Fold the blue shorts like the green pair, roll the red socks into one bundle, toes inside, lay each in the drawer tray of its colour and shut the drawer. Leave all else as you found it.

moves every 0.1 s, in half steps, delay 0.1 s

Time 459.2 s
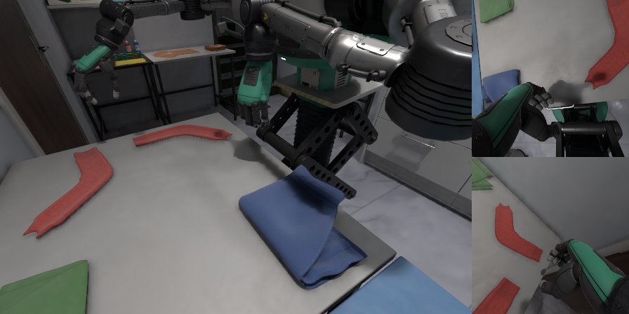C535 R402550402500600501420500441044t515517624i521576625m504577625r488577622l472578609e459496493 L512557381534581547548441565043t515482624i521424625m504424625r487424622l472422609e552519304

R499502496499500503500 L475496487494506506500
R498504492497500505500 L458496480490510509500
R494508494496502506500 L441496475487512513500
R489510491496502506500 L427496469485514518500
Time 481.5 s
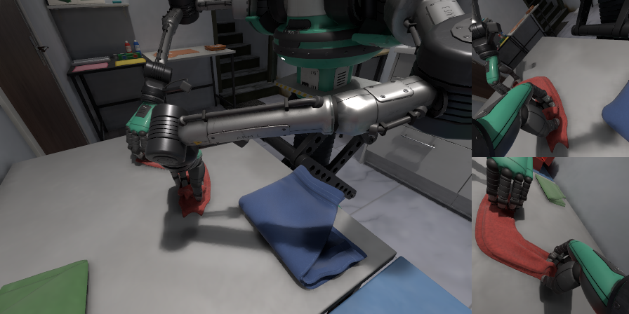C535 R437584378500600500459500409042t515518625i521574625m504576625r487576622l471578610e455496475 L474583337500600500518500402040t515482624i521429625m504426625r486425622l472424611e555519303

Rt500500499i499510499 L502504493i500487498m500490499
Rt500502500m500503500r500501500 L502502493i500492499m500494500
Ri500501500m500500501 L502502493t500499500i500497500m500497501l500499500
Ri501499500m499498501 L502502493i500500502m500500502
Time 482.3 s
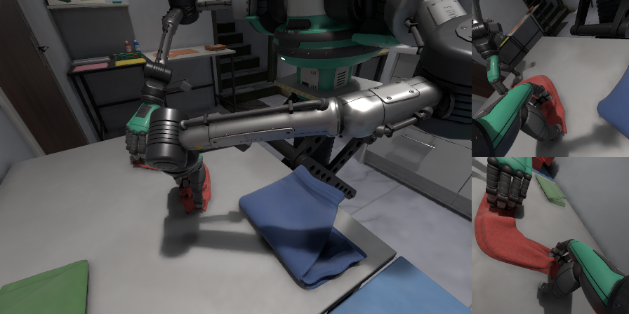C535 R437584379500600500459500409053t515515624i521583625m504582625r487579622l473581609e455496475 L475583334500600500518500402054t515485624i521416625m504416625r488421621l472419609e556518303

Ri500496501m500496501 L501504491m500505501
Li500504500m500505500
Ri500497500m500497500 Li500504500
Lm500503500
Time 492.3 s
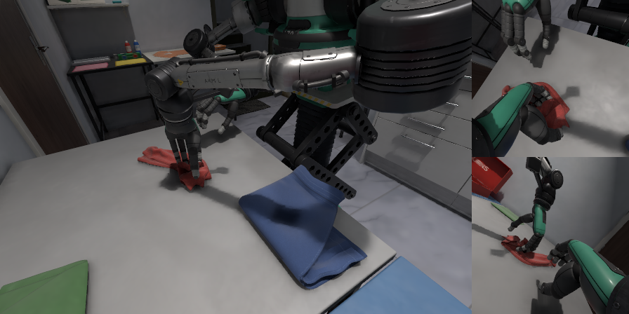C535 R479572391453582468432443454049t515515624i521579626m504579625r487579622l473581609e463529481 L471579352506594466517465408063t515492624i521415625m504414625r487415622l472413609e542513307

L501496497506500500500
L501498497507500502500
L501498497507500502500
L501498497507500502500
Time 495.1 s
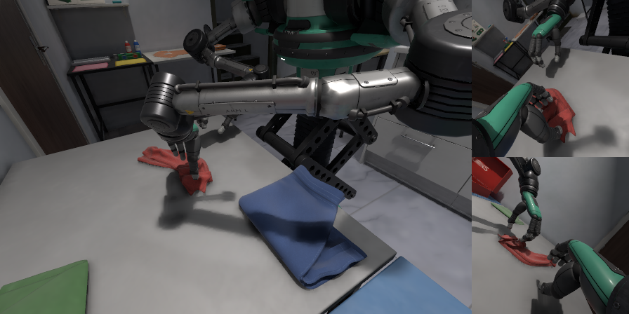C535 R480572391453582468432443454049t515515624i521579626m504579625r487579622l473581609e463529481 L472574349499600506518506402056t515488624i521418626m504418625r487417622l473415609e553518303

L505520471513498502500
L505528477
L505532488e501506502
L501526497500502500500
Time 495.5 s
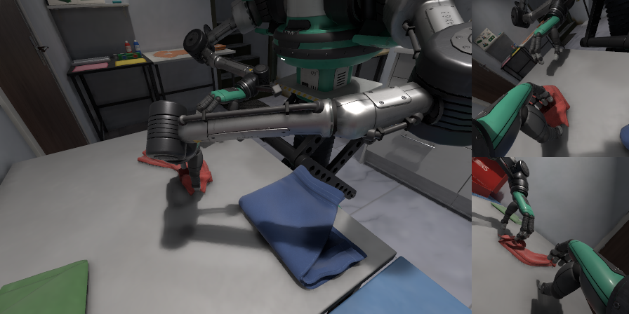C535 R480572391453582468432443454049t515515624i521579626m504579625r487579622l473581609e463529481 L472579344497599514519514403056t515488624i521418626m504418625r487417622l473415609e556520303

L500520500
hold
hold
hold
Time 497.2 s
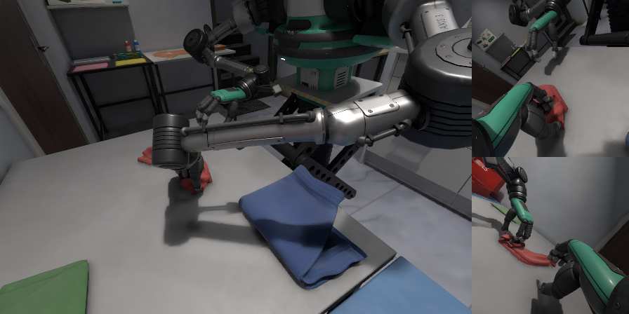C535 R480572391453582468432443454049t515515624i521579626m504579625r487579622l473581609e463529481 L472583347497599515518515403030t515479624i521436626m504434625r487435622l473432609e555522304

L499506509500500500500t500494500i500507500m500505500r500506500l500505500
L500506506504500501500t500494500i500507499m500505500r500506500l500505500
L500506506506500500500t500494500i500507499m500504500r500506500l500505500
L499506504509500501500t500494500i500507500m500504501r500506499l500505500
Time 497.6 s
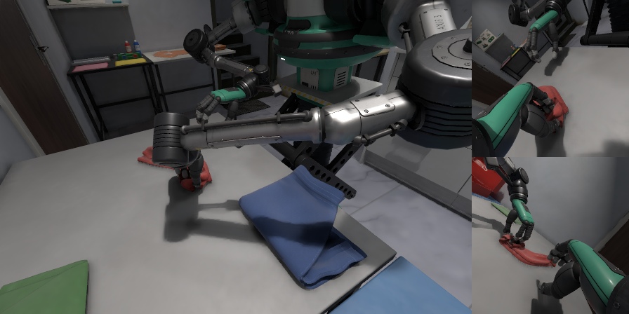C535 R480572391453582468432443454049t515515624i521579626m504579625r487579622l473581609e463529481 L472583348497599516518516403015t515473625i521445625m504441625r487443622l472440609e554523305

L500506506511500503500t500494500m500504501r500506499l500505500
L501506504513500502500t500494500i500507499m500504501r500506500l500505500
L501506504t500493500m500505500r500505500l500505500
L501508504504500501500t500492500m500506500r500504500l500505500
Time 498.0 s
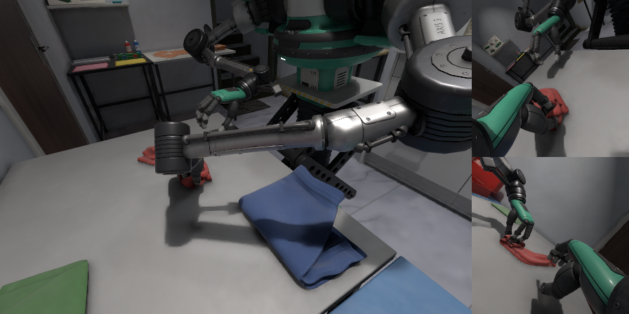C535 R480572391453582468432443454049t515515624i521579626m504579625r487579622l473581609e463529481 L471582349495597523518524404006t515468625i521451625m504445626r487451622l472446609e555524305

Lt500491499m500506499l500505500
L501508502502500499500t500496499m500507499
Lt501487496i499505498m500504498
Lt503474491i498511496m501507496
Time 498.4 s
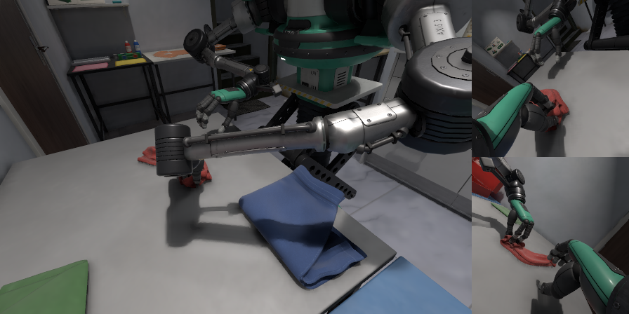C535 R480572391453582468432443454049t515515624i521579626m504579625r487579622l473581609e463529481 L471582350495597524518525405003t514467626i522450625m504449626r487453622l472451609e555525305

Lt504464484i498517492m501509494
Lt505463482i498519491m501510494
hold
Lt505464483
hold
L503504501497500499500m500511495
L501500502493500498500
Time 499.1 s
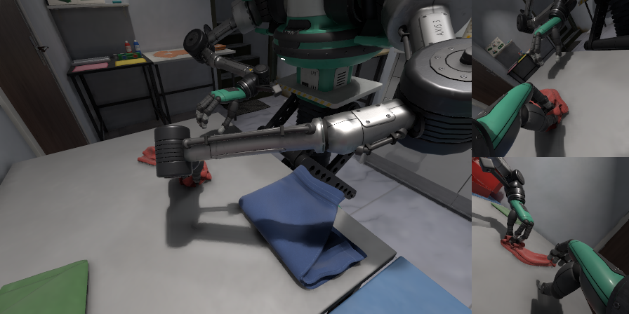C535 R480572391453582468432443454049t515515624i521579626m504579625r487579622l473581609e463529481 L471583350495597524518525405000t514464625i521450626m505448625r487453622l472451609e555525305

L501494504489500497500
L500486506484500495500
L498482507477498495500
L497478509473498494500e485468494
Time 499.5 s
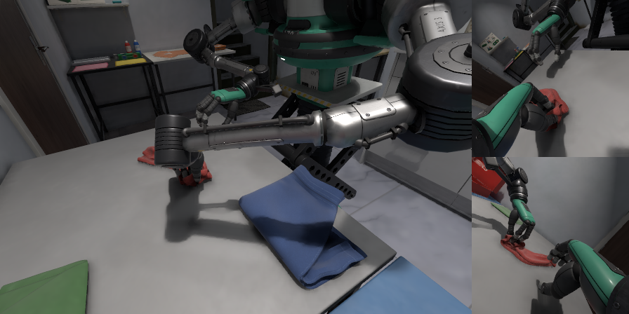C535 R479572391453582468432443454049t515515624i521579626m504579625r487579622l473581609e463529481 L472581350497599515519516403000t514464625i521450626m503449626r487453622l472451609e554522305

L495476512471496495500e482466495
L495476516471494495500e479468499
L494480519471494495500
L494484519470494493500
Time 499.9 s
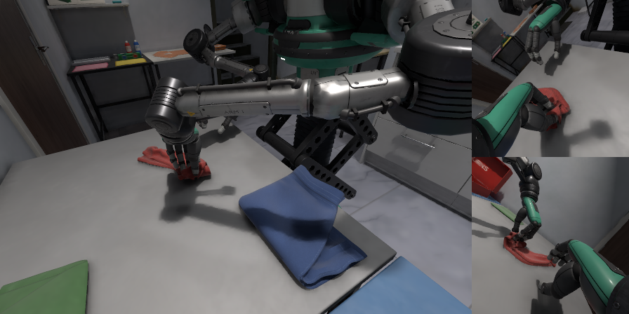C535 R479572391453582468432443454049t515515624i521579626m504579625r487579622l473581609e463529481 L471577351501600498521498402000t514464625i521450626m503449626r487453622l472451609e551517304

L492486520472492492500
L492488521472492492500
L491490524472492492500
L491492524472490492500
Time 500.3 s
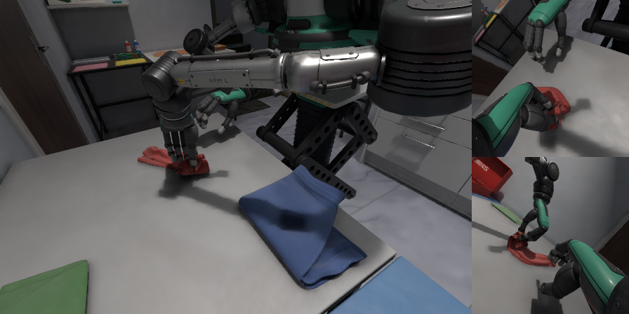C535 R480572391453582468432443454049t515515624i521579626m504579625r487579622l473581609e463529481 L470574355507597476526475407000t514464625i521450626m503449626r487453622l472451609e542512307

L491494524475490493500
L493498523477492493500
L494498519481494494500
L494498515486496496500
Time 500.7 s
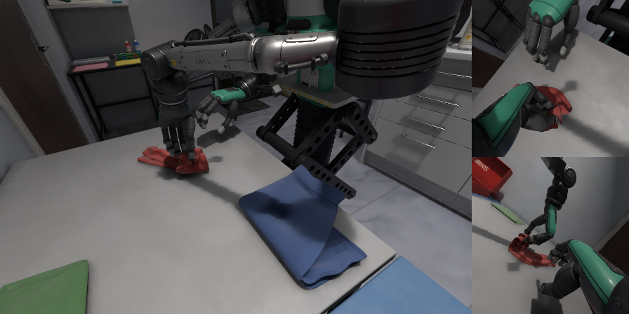C535 R480572391453582468432443454049t515515624i521579626m504579625r487579622l473581609e463529481 L468573359514591460530458415000t514464625i521450626m503449626r487453622l472451609e534509312

L496498508491496499500
L499500504496498499500
hold
hold
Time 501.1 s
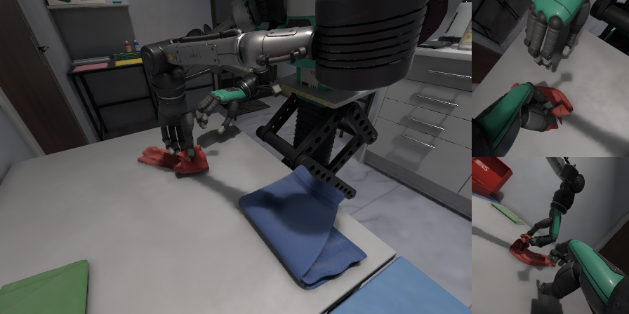C535 R480572391453582468432443454049t515515624i521579626m504579625r487579622l473581609e463529481 L468573360516588455531453418000t514464625i521450626m503449626r487453622l472451609e532509313

hold
R494498508500496500500 L499500504497498499500
R488498516500492500500 L496502508495496497500
R479498526500488500500 L492502515490494495500
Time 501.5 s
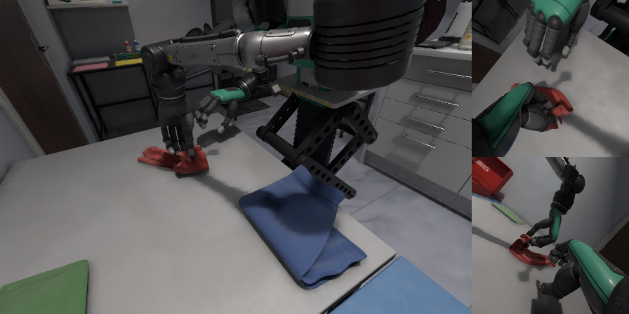C535 R479572392453582467433443453049t515515624i521579626m504579625r487579622l473581609e463529482 L468573361517588455532452418000t514464625i521450626m503449626r487453622l472451609e531509313

R471498533498484501500e501450573 L491504518485492494500e467490528
R468498538500482500500 L492506520483490493500e466490530
R467496536500480500500 L491508518485490494500e469492529
R467498534500480500500e532456591 L492510515490490495500e475500527
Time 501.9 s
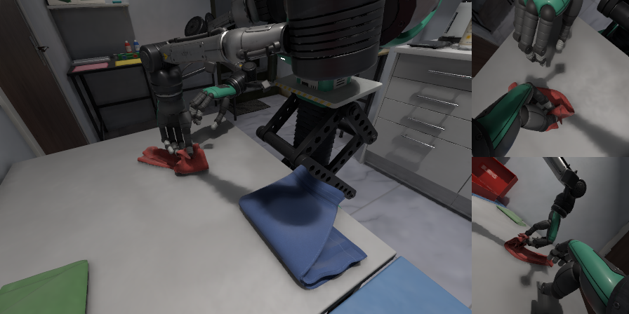C535 R473572399458582461440443444049t515515624i521579626m504579625r487579622l473581609e465517500 L466574364525581447534442426000t514464625i521450626m503449626r487453622l472451609e524507320

R464498533500480500500e545464593 L494508513493492498500
R464500531500480500500 L495510512497492499500
R461498528498480501500 L497510509501494502500
R460500526498480501500 L496512508503494501500
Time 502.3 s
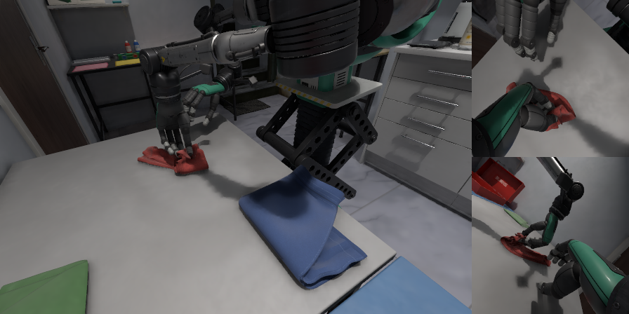C535 R466571404463582457447443437049t515515624i521579626m504579625r487579622l473581609e471512513 L465576366529579446537439430000t514464625i521450626m503449626r487453622l472451609e522508323

R459500524500482500500 L496512506503494501500
R468500519500484500500 L497512505503494501500
R477498514499488498500 L499508503
R488500508 L501504502
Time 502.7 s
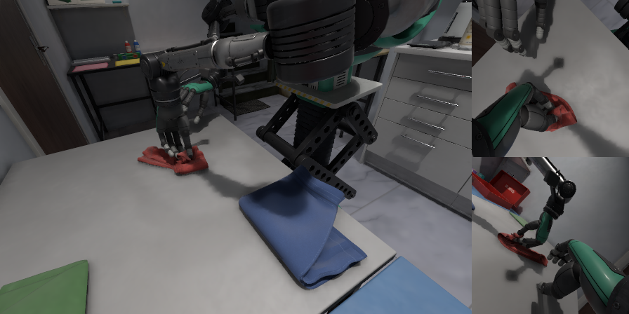C535 R459572408468582452455443432049t515515624i521579626m504579625r487579622l473581609e479506523 L464579367530580449541441430000t514464625i521450626m503449626r487453622l472451609e521509323

hold
hold
hold
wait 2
L499502498508498506500
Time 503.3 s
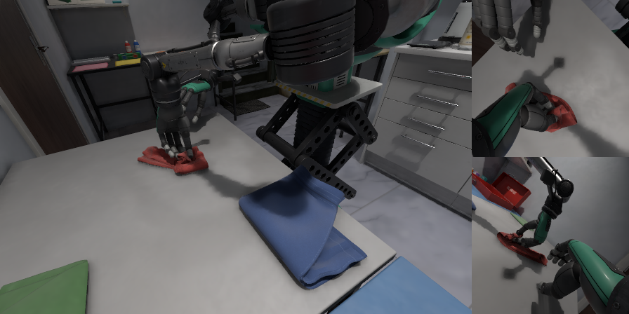C535 R458572409470582452455443431049t515515624i521579626m504579625r487579622l473581609e481506524 L464579368530581449541441430000t514464625i521450626m503449626r487453622l472451609e521510323

L501504497516498510500
L503508495521500512500
L503508497521500512500
L501504497513500508500
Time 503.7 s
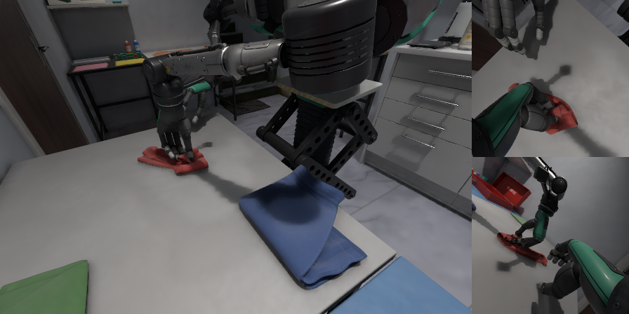C535 R458572409470582452455443431049t515515624i521579626m504579625r487579622l473581609e481506524 L464580367525587458544451425000t514464625i521450626m503449626r487453622l472451609e525511320

hold
hold
hold
hold
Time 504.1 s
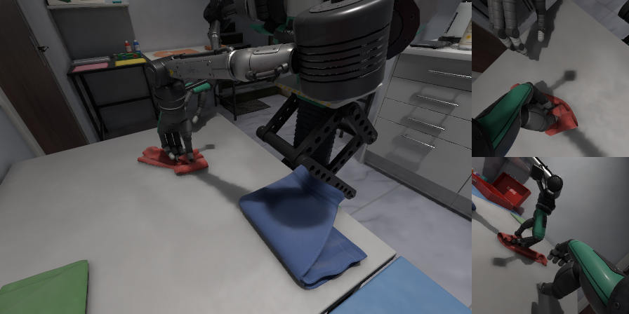C535 R458572409470582452455443431049t515515624i521579626m504579625r487579622l473581609e481506524 L464581368522590461546456423000t514464625i521450626m503449626r487453622l472451609e528513317

L501498497505500503500t505466484i498518492m501509495l500499500
L499496498508500504500t503481492i500505497m501498498r499491502l498492502
L500494500510500505500t501507499i500482502m501483501r498473503l497477502
L500494500510500505500t500525500i500472500m500472501r500469500l500470500
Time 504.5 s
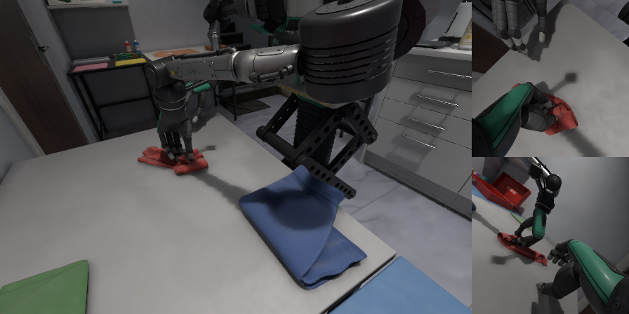C535 R458572409470582452455443431049t515515624i521579626m504579625r487579622l473581609e481506524 L464580368520592465546460421003t515462624i522445626m503442625r486442624l470441611e530513316

L502496499510500505500t500530500i499474499m501477499r501479499l501478499
L500496500508500506500t500520500i499483498m501486499r502493498l501489499
L500494500508500506500m501494499r501494499l502493499
L499494498510500505500t500501500i500497500
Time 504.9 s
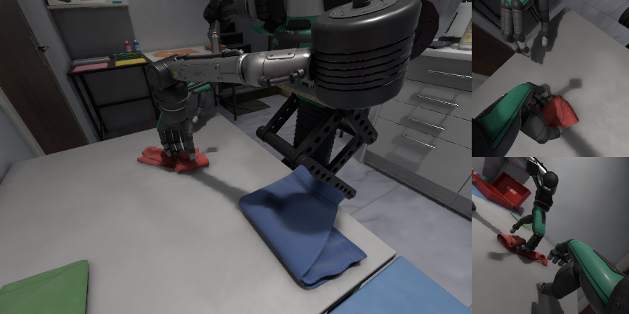C535 R458572409470582452455443431049t515515624i521579626m504579625r487579622l473581609e481506524 L464579368517594470548466419055t515489624i521419625m504419625r487422622l471419610e532514314

L502494499510500505500
L501494497510500505500t500499500
L502492499508500506500
L501492497508500506500
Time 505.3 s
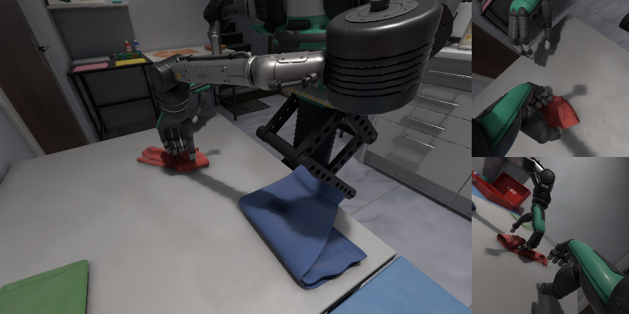C535 R458572409470582452455443431049t515515624i521579626m504579625r487579622l473581609e481506524 L464578368513596477549474417057t515489624i521417625m504418625r487417622l473415610e535515312

L501492497510500505500
L501492497510500505500
L503490495510500505500
L504490492510500505500
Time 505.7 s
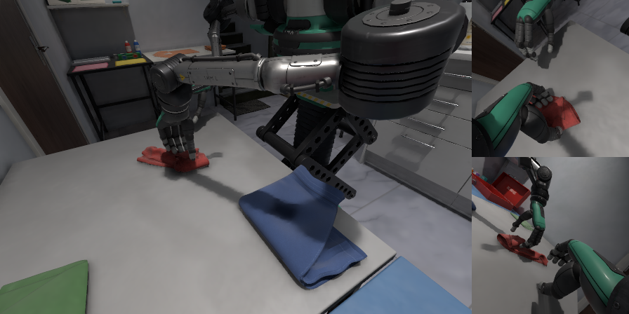C535 R458572409470582452455443431049t515515624i521579626m504579625r487579622l473581609e481506524 L464577367509598484550482415057t515489624i521417625m504418625r487417622l473415610e540516309

L505490490510500505500e523494486
L507488489508500506500
L506484492508500506500
L506488494508500506500
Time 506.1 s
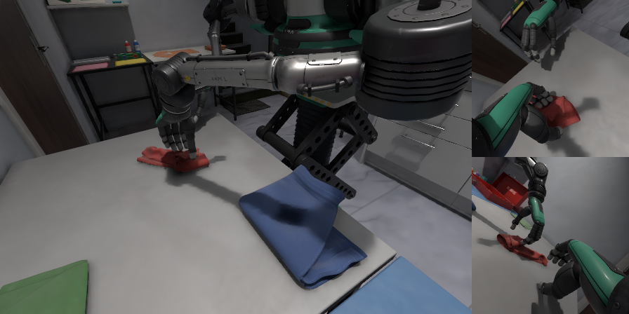C535 R458571409470582452456443431049t515515624i521579626m504579625r487579622l473581609e480505524 L465574366506599490550488414057t515489624i521417625m504418625r487417622l473415610e543515307

L503492495
L501496497503500501500
hold
hold
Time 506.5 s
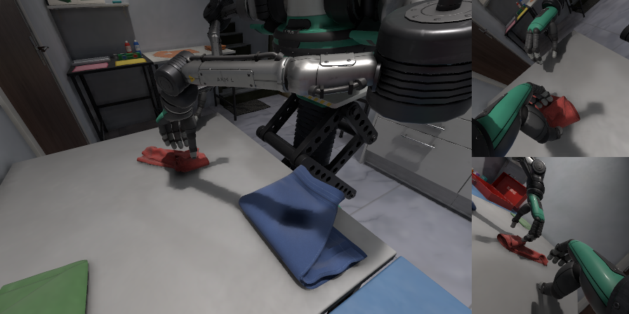C535 R458572409470582452455443431049t515515624i521579626m504579625r487579622l473581609e480505524 L465573365504600493550493414057t515489624i521417625m504418625r487417622l473415610e546515306

hold
R500498494500498500500t500505500i500495500m500495500r500495500l500496500 Lt500494500i500505500m500505500r500506500l500504500
R498498488500496500500 L501500502t500488500i500511500m500511500r500511500l500509500
R497500478501492502500t500505500i500495500m500495500r500495500l500496500 L501500502500502500500t500488500i500512500m500512500r500512500l499510500
R495500472501490502500t500504500i500495500m500495500r500495500l500496500 L501500504t500489500i500512500m500512500r500513500l499509499
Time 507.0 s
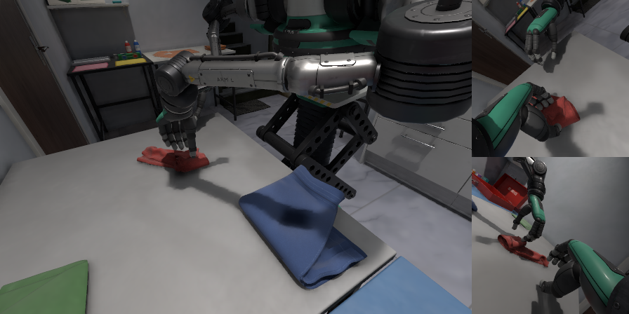C535 R458572407471582451457443430039t515519624i521574626m504574625r487574622l473577609e479506523 L465573366504600493550492414037t515479624i521427626m504427625r487427622l473423610e546515306

R495500466500488500500t500504500i500495500m500495500r500495500l500496500 L501500504503504501500t500491500i500513500m500512500r500513500l500510500
R493500466500486500500t500504500i500494500m500495500r500495500l500496500 L502502506503504501500t500491500i500512500m500512500r500512499l500512500
R493502465500486500500t500504500i500494500m500495500r500495500l500495500 L501502504503504501500t500491500i500506500m500505500r500506499l500511500
R493502465500486500500t500504500i500494500m500495500r500495500l500495500 L501502504500504500500t500497500i500504500m500504500r500503500l500506500
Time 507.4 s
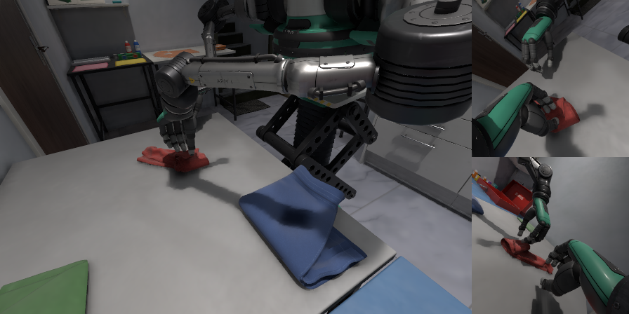C535 R457572400475582449464443426028t516524624i521567626m504567625r487568622l473571609e474507518 L466574366503600495548494412012t515468624i521441626m504441625r487441621l472437609e546516306

R491502467500486500500t499504500i500494500m500495500r500495500l500495500 L499502503500504500500t500496500l500503500
R492502469500484500500t499504500i500494500m500495500r500495500l500495500 L501502504502504499500t500498499i500504499
R490502470500484500500t500505500i500494500m500495500r500495500l500495500e481502475 L501502504503504501500t501491497i500506498m500503499
R491504471500484500500t500505500i500495500m500495500r500495500l500495500e481502475 L501502504503504501500t500499500i500499500m499500500
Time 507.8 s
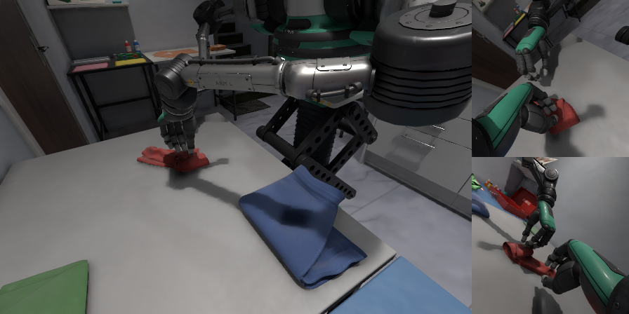C535 R455573393481582446472443423016t515529624i521559626m504561625r487561622l472565609e470507513 L466574367503600495545495411004t515463623i521445625m504443625r487442622l472440609e545516306

R489504474500486500500t500505500m500496500r500496500l500495500 L501502502501504502500
R490504476498486501500t500505500m500497500r500497500l500496500 L501502502500504500500i500497501
R488504477498484501500t500505500 L500502500500504500500
R491504478500484500500t500505499i500498499m500498500 L501502502502504499500
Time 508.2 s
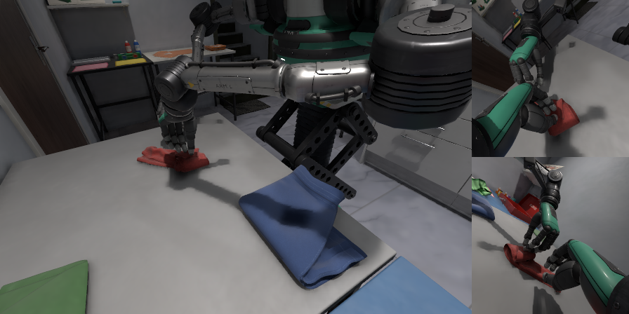C535 R454573388486582444480442421007t515535625i521556626m504557625r487557622l472560609e468508509 L466575367502600496543495410007t515464624i521443626m503443625r487442622l472440609e545517306

R493500477497484499500t500502500i500500499m500499500 L500502500m501500500
R487504481500486500500i500501500m500501500e524570503 L500504500500504500500
R479514488504488501500m500501500e535588503
R478510490503488501500e539588498 L500504500
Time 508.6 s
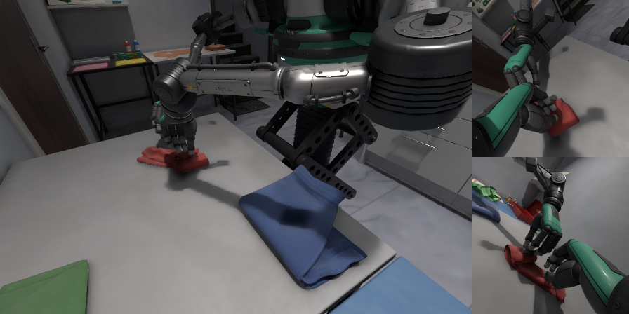C535 R451575384493582444489443418004t515537624i521556625m504557625r487557622l472559609e471522508 L466575367502600496540496409007t515464624i521443626m504443625r487442622l472440609e545517307

R480506490498486501500e530572488 L500504500500502500500
R481504487496486501500e519554481 L502506499
R483508487498486501500 L502506499500502500500
R486512488500486500500 L499508498500502500500
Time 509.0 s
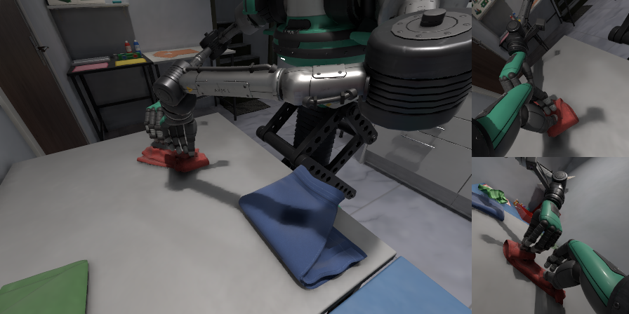C535 R447577381498582443498443418004t515537625i521557625m504557625r487557622l472559609e476533505 L466577367502600496539496408007t515464624i521443626m504443625r487442622l472440609e545518307

R489514491500486500500 L499510498
R491518492500488500500 L500512500500502500500
R494522496500492500500 L502516499
R494524496500494500500 L500518500
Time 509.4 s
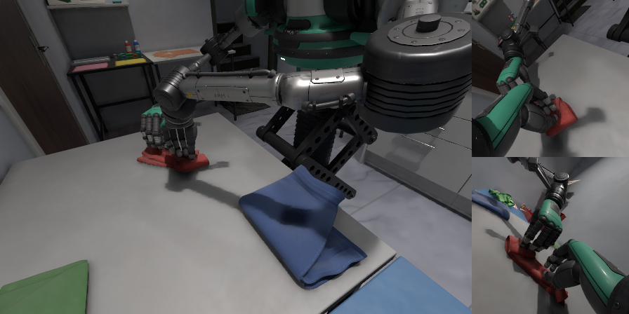C535 R446580380503582443504443418004t515537625i521557625m504557625r487557622l472559609e476537501 L466579367502600496538496408007t515464624i521443626m504443625r487442622l472440609e544519308

R497524499500496500500 L500516500
R497516499 L501512502
R500510500
R499506498500500500500 Lm499500500
